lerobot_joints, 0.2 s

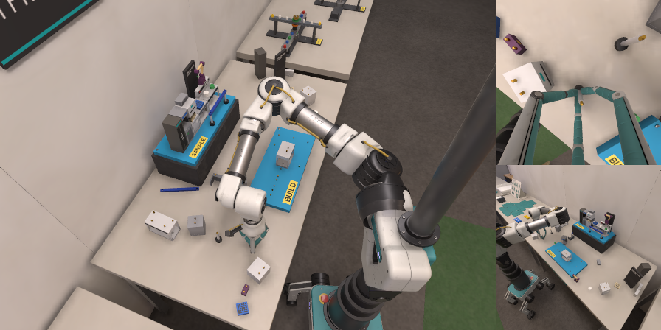R joints 110 43 -111 121 -87 76 -16, 402 -105 24, 0 0 -100, 3 -100 0, 2, tips 0 -6 198, 10 5 199, -5 2 199. Torso joints 274. Base. Camera 361 345 1084, 6 -60 -80, -100 -6 -3
{"j1.pos": 109.9, "j2.pos": 43.2, "j3.pos": -110.5, "j4.pos": 120.9, "j5.pos": -86.9, "j6.pos": 75.8, "j7.pos": -16.2, "grip.pos": 1, "thumb_x.pos": 0.0, "thumb_y.pos": -6.2, "thumb_z.pos": 198.1, "index_x.pos": 9.8, "index_y.pos": 5.5, "index_z.pos": 199.2, "middle_x.pos": -4.7, "middle_y.pos": 1.9, "middle_z.pos": 198.6, "t1.pos": 274.5, "forward.pos": 0.0, "left.pos": 0.0, "turn_left.pos": 0.0}

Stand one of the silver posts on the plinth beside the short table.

{"j1.pos": 112.4, "j2.pos": 49.7, "j3.pos": -110.2, "j4.pos": 125.0, "j5.pos": -85.5, "j6.pos": 78.1, "j7.pos": -16.9, "grip.pos": 10, "thumb_x.pos": 0.0, "thumb_y.pos": 9.5, "thumb_z.pos": 191.7, "index_x.pos": -14.0, "index_y.pos": -8.4, "index_z.pos": 187.5, "middle_x.pos": 18.3, "middle_y.pos": -8.1, "middle_z.pos": 187.6, "t1.pos": 274.6, "forward.pos": 0.1, "left.pos": -0.2, "turn_left.pos": 0.0}
